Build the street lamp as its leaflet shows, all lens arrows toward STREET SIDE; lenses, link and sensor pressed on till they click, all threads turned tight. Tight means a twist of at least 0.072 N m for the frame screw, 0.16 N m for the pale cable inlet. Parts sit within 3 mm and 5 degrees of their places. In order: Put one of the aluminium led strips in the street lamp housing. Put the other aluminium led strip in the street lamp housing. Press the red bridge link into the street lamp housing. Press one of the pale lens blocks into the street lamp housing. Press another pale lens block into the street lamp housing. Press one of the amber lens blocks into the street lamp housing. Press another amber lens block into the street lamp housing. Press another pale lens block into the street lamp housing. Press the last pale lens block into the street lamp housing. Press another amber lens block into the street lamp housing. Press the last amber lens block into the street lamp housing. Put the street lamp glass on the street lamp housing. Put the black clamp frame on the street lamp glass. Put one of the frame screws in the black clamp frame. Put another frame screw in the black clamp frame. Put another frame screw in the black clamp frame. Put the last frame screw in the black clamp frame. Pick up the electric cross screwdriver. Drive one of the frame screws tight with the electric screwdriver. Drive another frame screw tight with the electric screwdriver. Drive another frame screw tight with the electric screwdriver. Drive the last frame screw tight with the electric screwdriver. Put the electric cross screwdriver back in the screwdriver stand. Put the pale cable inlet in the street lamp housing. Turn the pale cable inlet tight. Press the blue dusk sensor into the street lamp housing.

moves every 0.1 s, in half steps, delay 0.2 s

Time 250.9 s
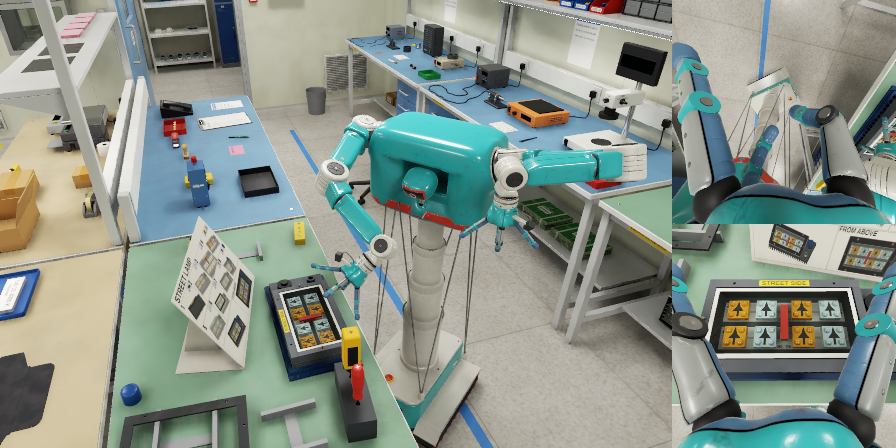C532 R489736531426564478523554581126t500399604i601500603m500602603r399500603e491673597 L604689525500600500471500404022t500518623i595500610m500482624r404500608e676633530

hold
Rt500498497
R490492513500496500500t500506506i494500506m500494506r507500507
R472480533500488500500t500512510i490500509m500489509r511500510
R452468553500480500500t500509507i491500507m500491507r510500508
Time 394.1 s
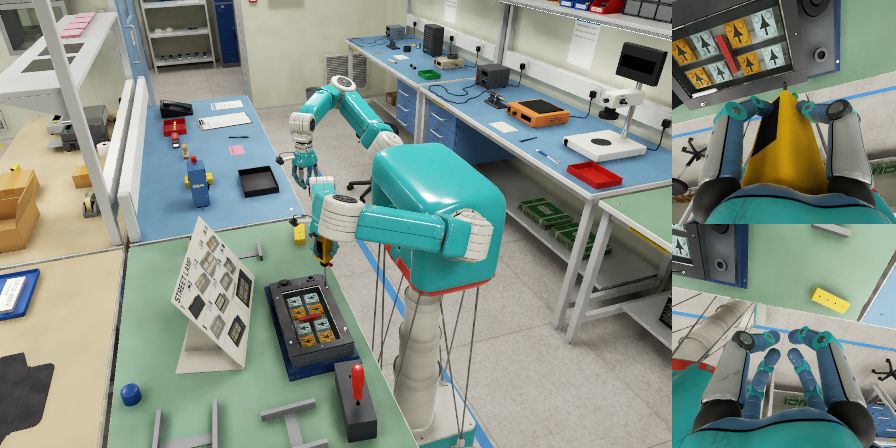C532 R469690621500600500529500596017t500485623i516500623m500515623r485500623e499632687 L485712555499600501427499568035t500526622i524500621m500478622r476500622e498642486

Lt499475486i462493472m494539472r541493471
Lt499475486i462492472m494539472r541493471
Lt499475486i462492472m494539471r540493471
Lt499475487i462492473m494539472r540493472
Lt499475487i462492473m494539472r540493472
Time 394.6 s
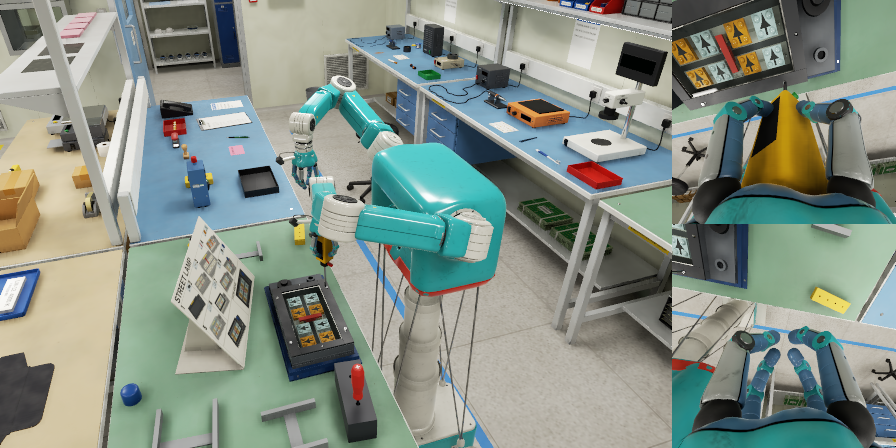C532 R469690621500600500529500596017t500485623i516500623m500515623r485500623e499632687 L485712555499600501427499568035t500526621i524500621m500478622r476500622e498642486

L502508499498498499500t499475486i462492472m494539472r541493471
L502506499t499475487i462492472m494539472r541493471
L502504499498496499500t499475487i462492472m494539472r541493471
L502500499i462492472m494540471r540493471
L502496501t499475486i462492472m494540471r540493471
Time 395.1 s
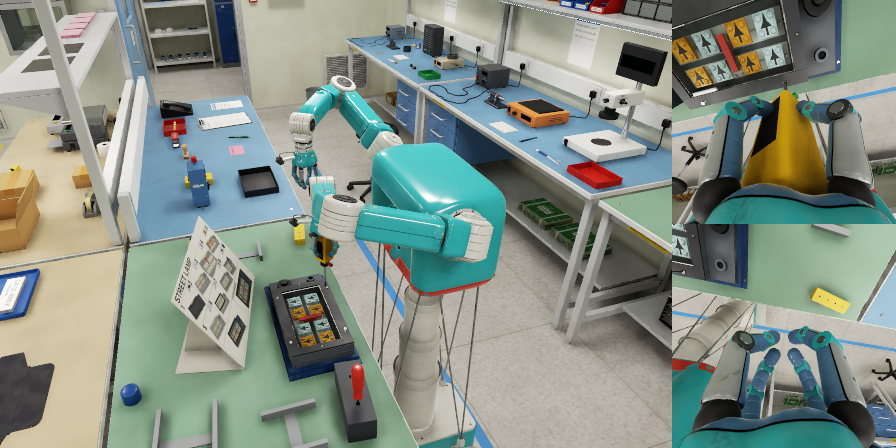C532 R469690621500600500529500596017t500485623i516500623m500515623r485500623e499632687 L485712555499600500426499567035t500526621i524500622m500478622r476500622e498642486

L502490501t499475487i462492473m494540472r541493471
L502486501t499475487i462492472m494540471r541493470
L500484500t499475487i462492472m494540470r541493470
L500484500i462492472m494540470r541493469
L502488501t499475486i462492472m494540470r541493469
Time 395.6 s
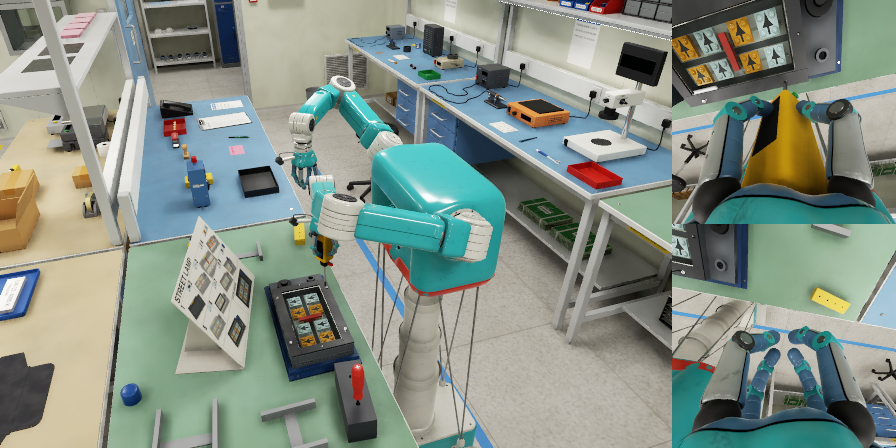C532 R469690621500600500529500596017t500485623i516500623m500515623r485500623e499632687 L485711555500600500425500566035t500526622i524500622m500478622r476500622e498641486

L502492501t499475487i462492473m494540471r541493470
Lt499475487i462492473m494540471r541493470
Lt499475487i462492472m494540470r541493470
Lt499475487i462492472m494540470r541493469
L502488501i462492472m494540470r541493469
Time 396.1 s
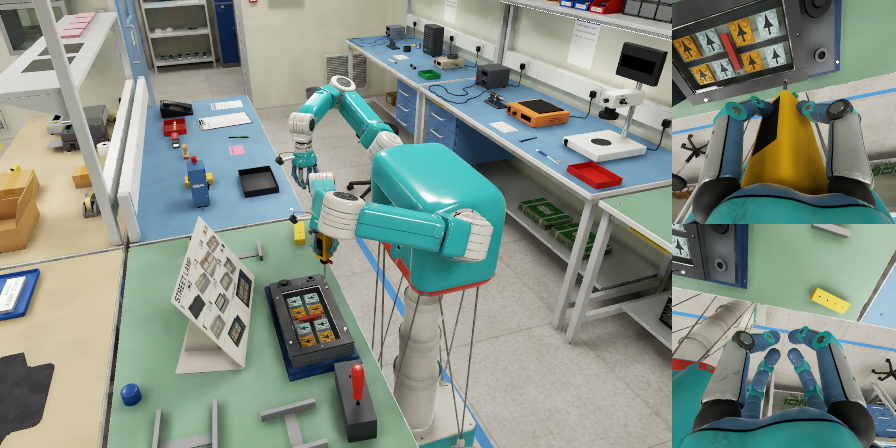C532 R469690621500600500529500596017t500485623i516500623m500515623r485500623e499632687 L485709555499600500425500566035t500526622i524500622m500478622r476500622e499640486

L502472501i462492472m494540470r541493469
L502470501t499475487i462492473m494540471r541493470
L502482501t499475487i462492473m494540471r541493470
Li462492472m494540470r541493469
Lt499475487i462492472m494540470r541493469
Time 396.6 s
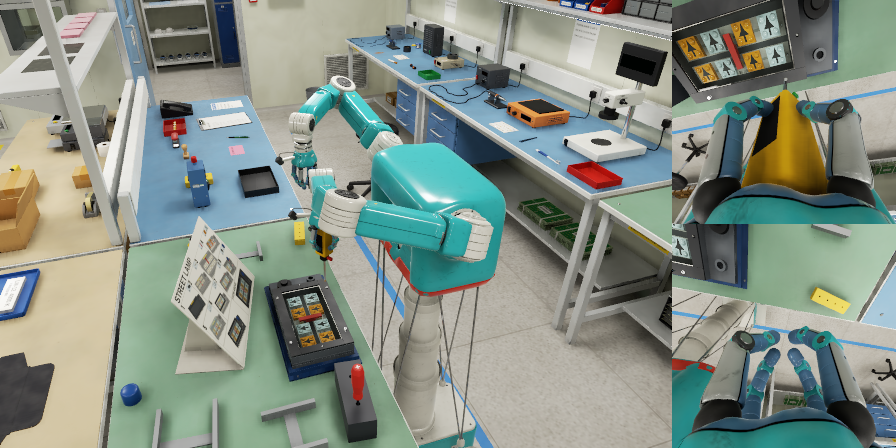C532 R469690621500600500529500596017t500485623i516500623m500515623r485500623e499632687 L485706555499600500425500566035t500526622i524500622m500478622r476500622e499639486

Lt499475487i462492473m494540470r541493470
Lt499475487i462492473m494540471r541493470
Li462492472m494540470r541493469
L502504501t499475487i462492472m494540470r541493469
L502514501501500498500t499475487i462492473m494540470r541493470
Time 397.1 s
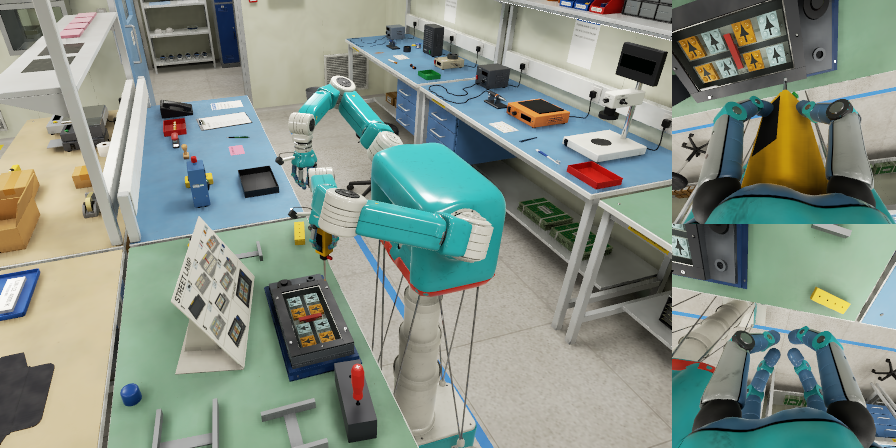C532 R469690621500600500529500596017t500485623i516500623m500515623r485500623e499632687 L485705555499600500425500566035t500526622i524500622m500478622r476500622e499638486

L504518501t499475487i462492473m494540470r541493470
L504514501t499475487i462492473m494540470r541493470
L504508501t499475487i462492472m494540470r541493469
L502500501t499475487i462492472m494540470r542493469
Lt499475487i462492472m494540470r541493469
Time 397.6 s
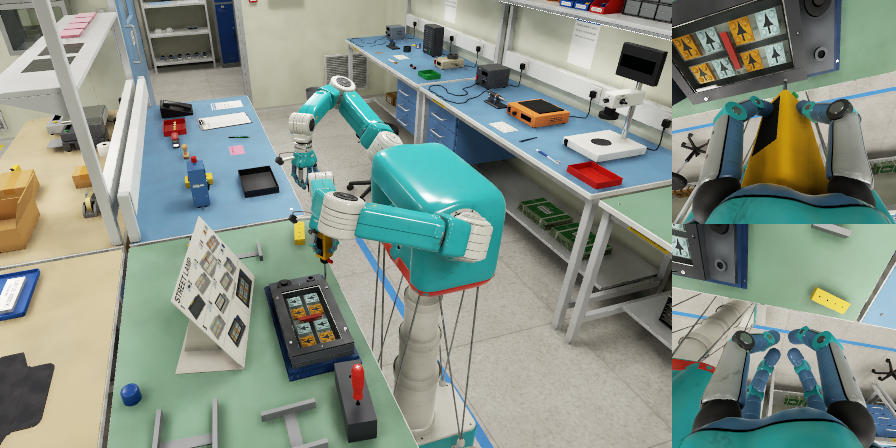C532 R469690621500600500529500596017t500485623i516500623m500515623r485500623e499632687 L485709555500600500425500566035t500526622i524500622m500478622r476500622e498641486

Lt499475487i462492473m494540470r541493470
L502496501t499475487i463492473m494540470r541493470
L502502501t499475487i463492473m494540470r541493470
L502506501t499475487i463492473m494540470r542493469
L502510501t499475487i463492473m494540470r542493469
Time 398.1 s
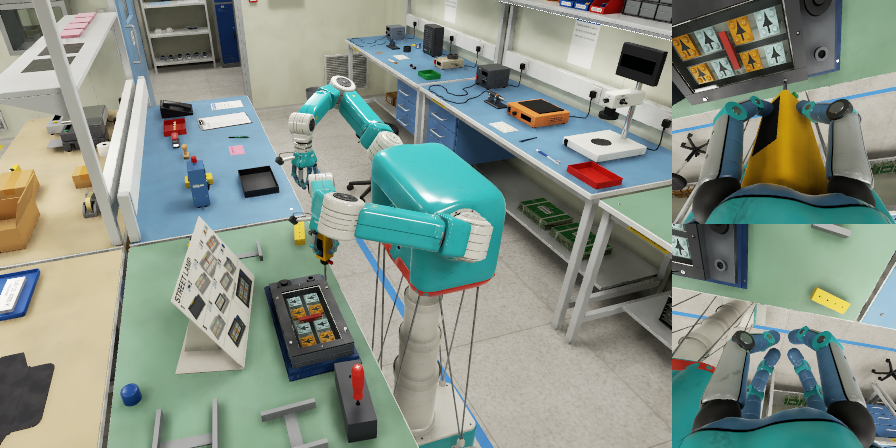C532 R469690621500600500529500596017t500485623i516500623m500515623r485500623e499632687 L485710555500600500425500566035t500526622i524500622m500478622r476500622e498641486

L502510501t499475487i463492473m494540470r541493469
L502510501t499475487i462492473m494540470r541493470
L502510501t499475487i463492473m494540471r541492470
L502512499t499475487i463492473m494539471r541492470
Lt499475487i463492473m494539472r541492470
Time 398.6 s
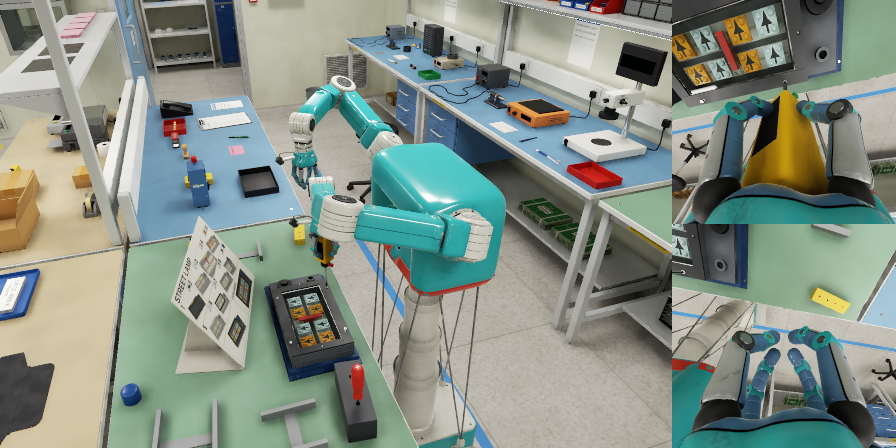C532 R469690621500600500529500596017t500485623i516500623m500515623r485500623e499632687 L485713555500600500425500566035t500526622i524500622m500478622r476500622e498643486

Lt499475487i463492473m494539472r541492470
Lt499475487i463492473m493539472r541492470
Lt499475487i463492473m493539473r541492471
Lt499475487i463492473m493539472r541492471
Lt499475487i463492473m493539472r541492471
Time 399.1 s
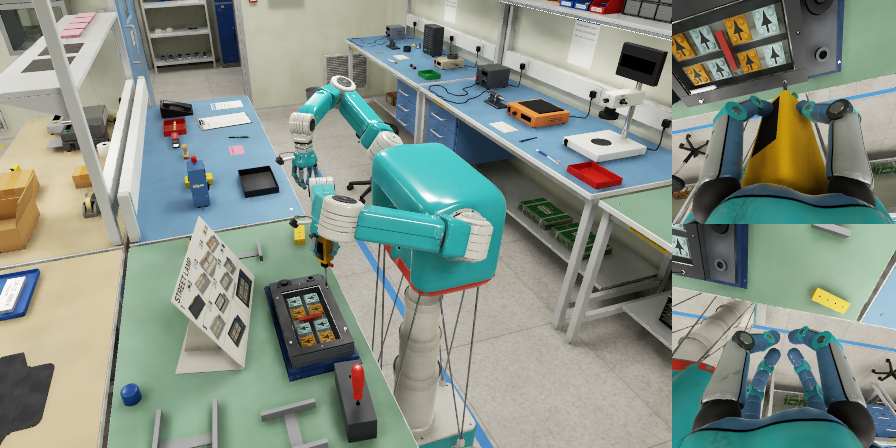C532 R469690621500600500529500596017t500485623i516500623m500515623r485500623e499632687 L485713555500600500425500566035t500526622i524500622m500478622r476500622e498643486

L502512499t499475487i463492473m493539472r541492471
Lt499475487i463492473m493539472r541492471
Lt499475487i463492473m493538473r540492471
L502510499t499475487i463492473m493538473r540492472
Lt499475487i463492473m493538473r540492471
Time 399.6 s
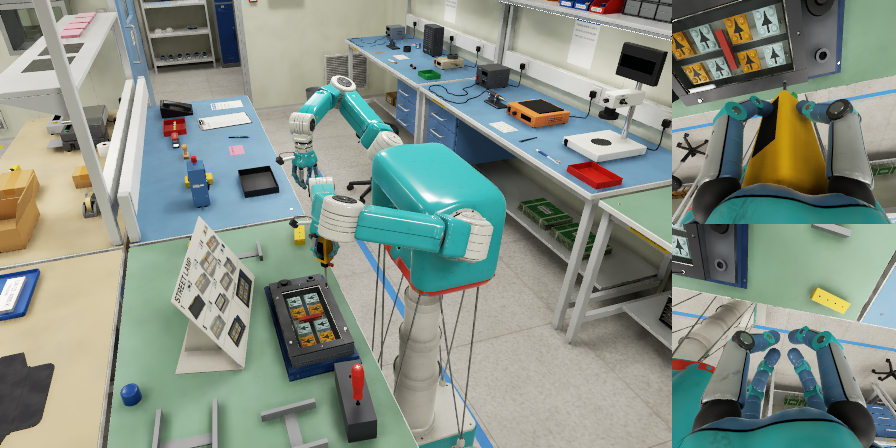C532 R469690621500600500529500596017t500485623i516500623m500515623r485500623e499632687 L485713555500600500424500565035t500526622i524500621m500478622r476500622e498643486

L502512499t499475487i463492473m493539472r541492471
Lt499475487i463492473m493539472r541492471
Lt499475487i463492473m493538473r540492471
Lt499475487i463492473m493538473r540492471
Lt499475487i463492473m493538473r540492471
L502510499t499475487i463492473m493539472r540492471
Lt499475487i463492473m493539472r540492471
Lt499475487i463492473m493539472r540492471
L502512499t499475487i463492473m493538473r540492471
Lt499475487i463492473m493538473r540492471
Lt499475487i463492473m493538473r540492471
Lt499475487i463492473m493539472r540492471
Lt499475487i463492473m493539472r540492471
Lt499475487i463492473m493539472r540492471
L502510499t499475487i463492473m493538473r540492471
Lt499475487i463492473m493538473r540492471
Lt499475487i463492473m493539472r540492471
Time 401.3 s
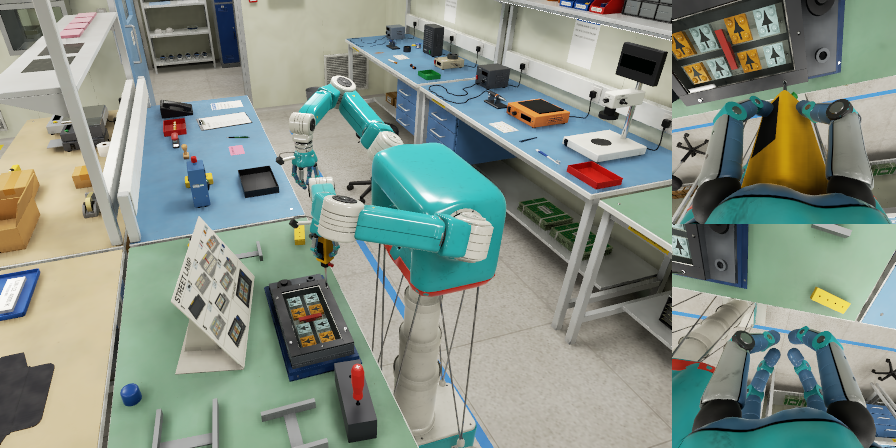C532 R469690621500600500529500596017t500485623i516500623m500515623r485500623e499632687 L485713555500600500424500565035t500526622i524500621m500478622r476500622e498643486

L502512499t499475487i463492473m493539472r540492471
Lt499475487i463492473m493539472r540492471
Lt499475487i463492473m493538473r540492471
Lt499475487i463492473m493538473r540492471
Lt499475487i463492473m493539472r540492471
Lt499475487i463492473m493539472r540492471
Lt499475487i463492473m493539472r540492471
L501510498t499475487i463492474m493538473r540492471
Lt499475487i463492474m493538473r540492471
L501512498t499475487i463492473m493539472r540492471
Lt499475487i463492473m493539472r540492471
Lt499475487i463492473m493539472r540492471
Lt499475487i463492474m493538473r540492471
Lt499475487i463492474m493538473r540492471
Lt499475487i463492473m493539472r540492471
Lt499475487i463492473m493539472r540492471
Lt499475487i463492473m493539472r540492471
Lt499475487i463492474m493538473r540492471
L502510499500500500500t499475487i463492474m493538473r540492471
L502508499500496500500t499475487i463492473m493539472r540492471
L502504499500496500500t499475488i463492474m493539472r541492471
